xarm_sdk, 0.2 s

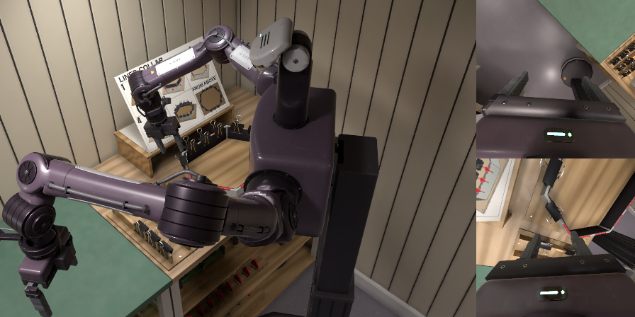R 474 -370 179, -29 1 -96, -96 4 29, 61. L 471 395 467, 0 0 -100, 0 -100 0, 110. Base. Camera 23 898 1313, 13 -74 -67, -99 -17 0
right.set_servo_cartesian([473.9, -369.5, 178.9, 163.3, -0.1, -92.1])
right.set_gripper_position(470)
left.set_servo_cartesian([470.7, 395.0, 466.9, 179.9, 0.1, 0.0])
left.set_gripper_position(850)
base.move(0.0, 0.0, 0.0)

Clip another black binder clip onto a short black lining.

right.set_servo_cartesian([473.4, -354.8, 173.2, 163.2, -0.2, -113.1])
left.set_servo_cartesian([470.7, 394.2, 467.0, 180.0, 0.1, 0.0])
